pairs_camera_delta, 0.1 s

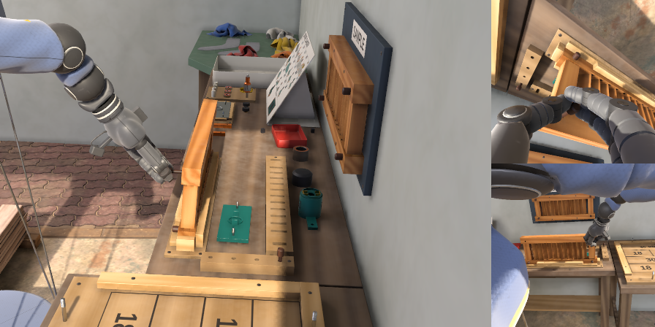R -179 19 1247, 50 67 54, -48 -30 82, 0, tips 0 -13 176, 15 -3 172, -15 13 179. Base. Camera 698, 4 -91 -41

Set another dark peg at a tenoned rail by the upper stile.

position x=+0 y=+0 z=+0 rotation rx=+0.0 ry=+0.1 rz=+0.0 thumb thumb_x=+0 thumb_y=-2 thumb_z=+0 index index_x=+0 index_y=+2 index_z=+0 middle middle_x=+0 middle_y=+1 middle_z=+1 | base forward=+0 left=+0 turn_left=+0.0
